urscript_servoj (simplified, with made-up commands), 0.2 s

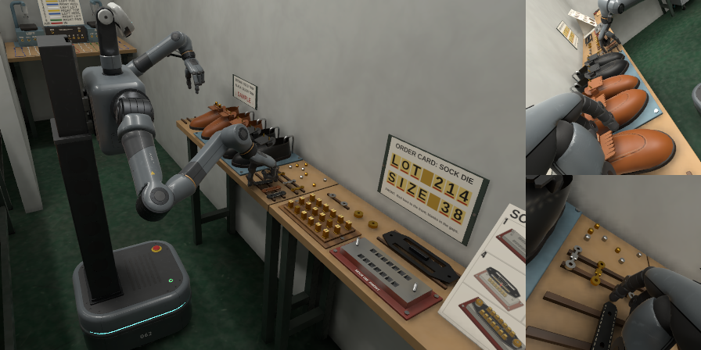R joints -10 52 -5 136 24 -80 48, 469 -330 779, 1 0 -100, 97 -23 1, 57, tips 17 -3 123, 28 96 125, 6 44 75, -13 40 67. L joints 11 70 19 111 112 -100 -46, 455 362 936, 2 0 -100, -20 98 -1, 45, tips 17 -4 124, 27 -88 125, 6 -44 75, -13 -40 66. Torso joints 508. Base. Camera -140 -1425 1485, 42 77 -48, 88 -47 3
right: servoj([-0.1811, 0.9062, -0.0866, 2.3764, 0.4235, -1.4022, 0.8325])
right: rq_move(105)
right: set_thumb([0.017, -0.003, 0.123])
right: set_index([0.028, 0.096, 0.125])
right: set_middle([0.006, 0.044, 0.075])
right: set_ring([-0.013, 0.040, 0.067])
left: servoj([0.1945, 1.2221, 0.3257, 1.9393, 1.9460, -1.7397, -0.8088])
left: rq_move(136)
left: set_thumb([0.017, -0.004, 0.124])
left: set_index([0.027, -0.088, 0.125])
left: set_middle([0.006, -0.044, 0.075])
left: set_ring([-0.013, -0.040, 0.066])
set_torso([0.508])
set_base([0.000, 0.000, 0.0000])

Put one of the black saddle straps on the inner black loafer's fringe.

right: rq_move(125)
right: set_thumb([0.017, 0.003, 0.123])
right: set_index([0.027, 0.091, 0.125])
left: set_middle([0.006, -0.044, 0.074])
left: set_ring([-0.013, -0.040, 0.067])
set_base([0.000, 0.000, -0.0003])
